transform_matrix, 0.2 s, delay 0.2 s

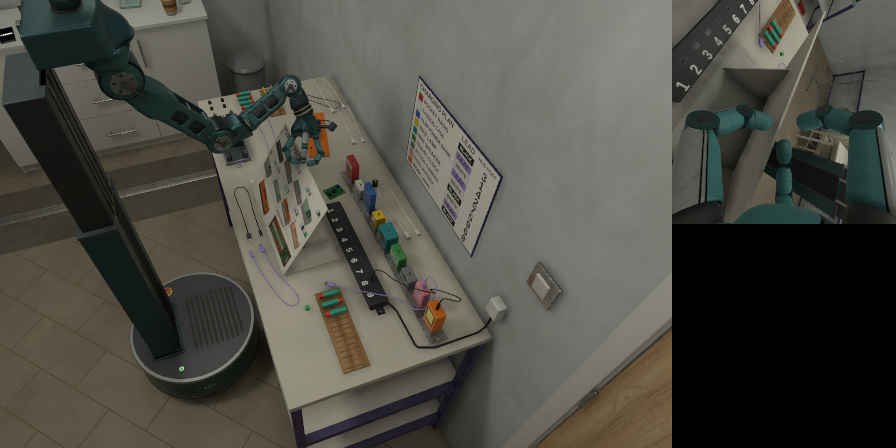R 503 -102 260, -37 -70 -61, -86 1 50, 32, tips 0 -24 136, 21 12 137, -21 12 137. Base. Camera 193 -1159 1298, 24 59 -77, 93 -36 1
matrix: 0.344 -0.865 -0.366 0.503 -0.714 0.013 -0.700 -0.102 0.610 0.502 -0.613 0.260; gripper: 0.032; thumb: 0.000 -0.024 0.136; index: 0.021 0.012 0.137; middle: -0.021 0.012 0.137
base: 0.000 0.000 0.000

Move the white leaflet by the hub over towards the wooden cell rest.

matrix: 0.343 -0.865 -0.366 0.492 -0.714 0.012 -0.700 -0.102 0.610 0.502 -0.613 0.240; gripper: 0.033; index: 0.022 0.012 0.136
base: 0.000 0.000 -0.001
